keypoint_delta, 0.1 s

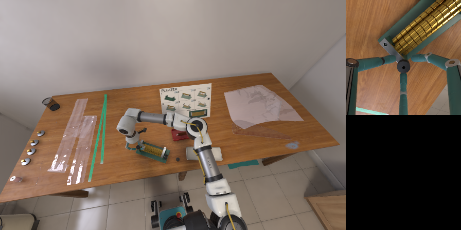R -242 866 338, 0 100 0, 2 0 -100, 36, tips 0 -24 199, 22 12 199, -21 13 199. Camera 1762, 0 82 58, 100 0 0

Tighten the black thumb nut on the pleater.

R499500500471500483531500513t500500500i500500500m500501500
